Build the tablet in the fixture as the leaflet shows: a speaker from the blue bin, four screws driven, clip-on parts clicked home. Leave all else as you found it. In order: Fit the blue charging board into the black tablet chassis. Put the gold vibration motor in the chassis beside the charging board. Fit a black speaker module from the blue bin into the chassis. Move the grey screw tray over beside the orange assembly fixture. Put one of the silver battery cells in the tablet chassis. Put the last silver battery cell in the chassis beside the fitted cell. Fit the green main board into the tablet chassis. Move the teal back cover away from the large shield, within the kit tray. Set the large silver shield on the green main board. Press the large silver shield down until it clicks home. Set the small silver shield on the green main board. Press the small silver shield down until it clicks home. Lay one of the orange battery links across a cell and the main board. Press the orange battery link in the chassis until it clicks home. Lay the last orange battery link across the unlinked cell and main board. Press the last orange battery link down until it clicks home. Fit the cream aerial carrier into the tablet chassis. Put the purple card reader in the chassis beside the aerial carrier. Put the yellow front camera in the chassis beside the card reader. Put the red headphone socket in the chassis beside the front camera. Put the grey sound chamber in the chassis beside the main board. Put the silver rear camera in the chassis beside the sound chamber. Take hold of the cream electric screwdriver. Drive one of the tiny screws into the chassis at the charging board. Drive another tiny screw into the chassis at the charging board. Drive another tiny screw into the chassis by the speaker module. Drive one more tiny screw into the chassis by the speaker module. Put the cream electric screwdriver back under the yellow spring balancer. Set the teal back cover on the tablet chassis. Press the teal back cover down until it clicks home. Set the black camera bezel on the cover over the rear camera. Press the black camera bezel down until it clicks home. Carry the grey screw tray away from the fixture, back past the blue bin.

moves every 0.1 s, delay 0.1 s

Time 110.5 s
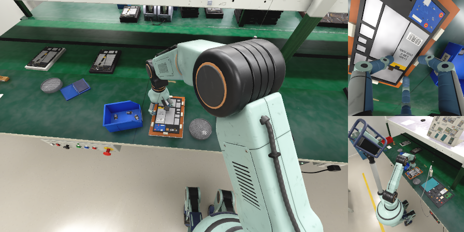C558 R484650359493600501401493511060t500462646i533519647m467519646e524541295 E505558

R502496498
R504493490500500497500
R505491481500500494500
R505492481500500495500
R504495487499500497500
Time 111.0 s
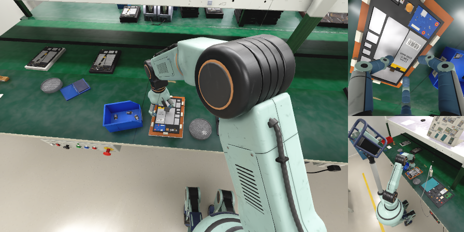C558 R486648354497600501401497511060t500462646i533519647m467519646e524537291 E505558

R502498494499500498500
hold
hold
hold
hold
R507489497t500497500i503502500m497502500
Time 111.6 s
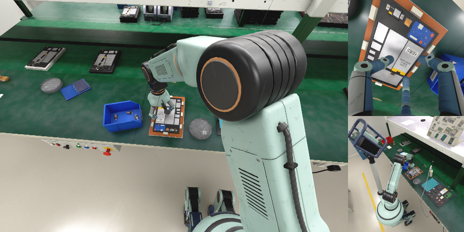C558 R487646351500600500401500511060t500462646i533519647m467519646e525535290 E505558

R516479492
R531477485
R545481479
R551482477i501500500
R554482475
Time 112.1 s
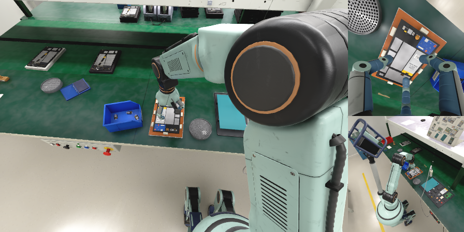C558 R499638345500600501401500511066t500459646i535521647m464521646e533525282 E505558

R553484475
R554484475
R554483475
R554483475
R553484476
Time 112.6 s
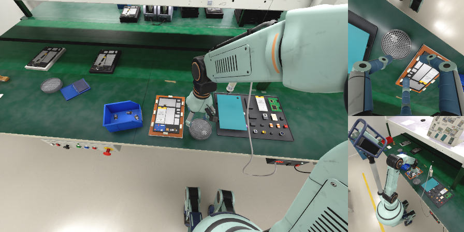C558 R528628330499600501401499511067t500459646i536521647m464521646e548513264 E505558

R553484476
R553484476
R554483475
R555483475
R554484476
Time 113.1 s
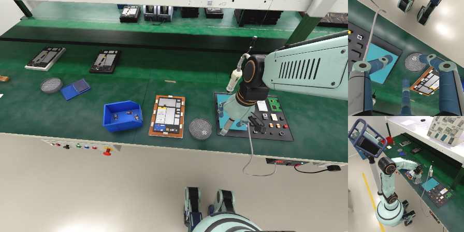C558 R556619316499600501401499511067t500459646i536521647m464521646e553507245 E505558

R554484477
R554486479
R555492492
R554501509
R546512529
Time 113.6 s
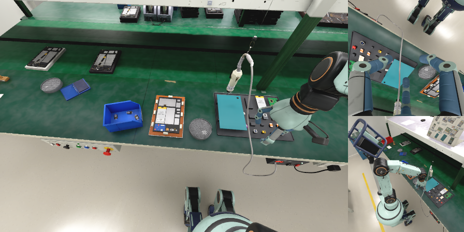C558 R585612305499600501401498511067t500459646i536521647m464521646e551505239 E505558

R532520544
R523525551
R520526553
R519526554
R519527555
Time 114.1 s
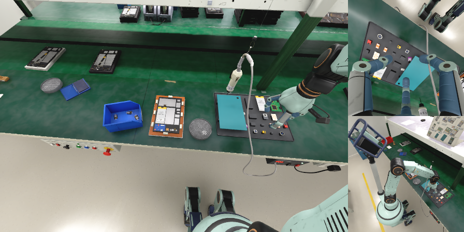C558 R603622326499600499401499511067t500459646i536521647m464521646e565514264 E505558

R518526554
R518526553
R518527553
R518527552
R514526541
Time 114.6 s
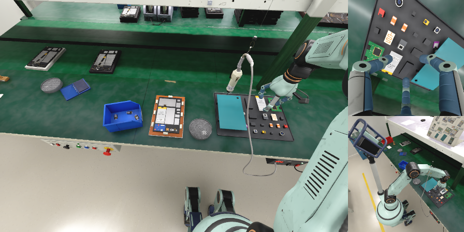C558 R614635354499600499401499511067t500459646i536521647m464521646e577533288 E505558

R509524528
R504519515
R501514506
R500507502
hold
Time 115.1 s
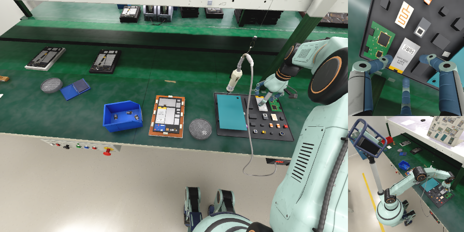C558 R619646367499600500401500511067t500459646i536521647m464521646e582547298 E505558

R500501500
hold
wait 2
R500504499t500501500i497499499m502499500
R500509498t500505499i493496498m506496499
R500510498t500501500i498499500m501499500
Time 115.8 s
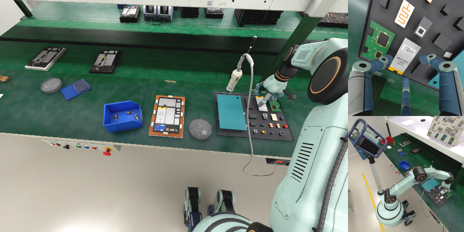C558 R619648367500600500401500511066t500459646i535520647m465521646e582547298 E505558

R500508500t500504499i495497499m505497499
R500506500t500501500i499499500m501499500
R500505500t500504500i495497499m506497499
R500504500t500500501i500500501m501500501
R500503500t500504500i496497500m505497500
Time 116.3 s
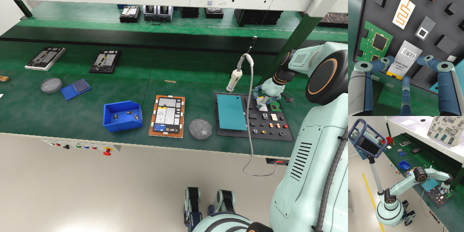C558 R619652367500600500401500511055t500463646i530517645m470517646e583549299 E505558

R500502500t500499501i503502501m497502501
Ri500500501m499500500
Rt500503499i496498499m504498499
Rt500506498i493496498m507495498
hold
Rt500505499i495496499m505496499
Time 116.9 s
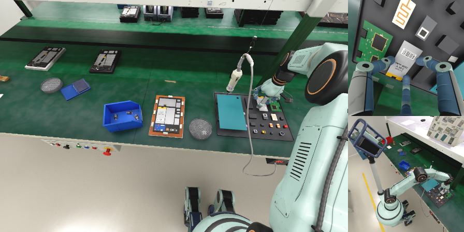C558 R619653367500600500401500511049t500465646i526516646m473516646e583549299 E505558

Rt500504500
R500501500500500500500t500503500
Rt500503500m503497499
Ri497497499m503497499
R501501500
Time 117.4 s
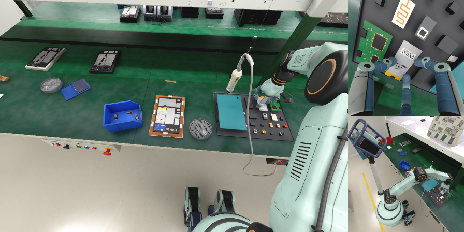C558 R619652367500600500401500511042t500468646i523515645m477515645e582549299 E505558

hold
hold
R500500500
hold
hold
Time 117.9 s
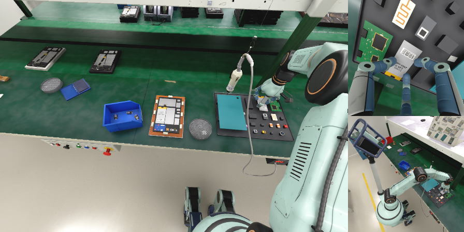C558 R619652367500600500401500511041t500468646i523515645m477514645e582549299 E505558

R500499500
R500498500
R500497500
R500496500
R500494500
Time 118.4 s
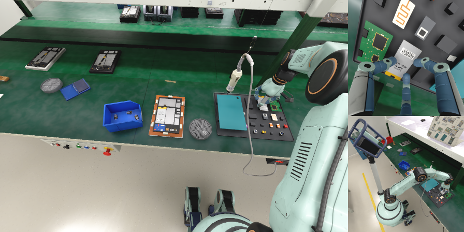C558 R619651367500600500401500511041t500468646i522515645m478514645e582549299 E505558

R500492500
R500490500
R500490500
R500493500
hold
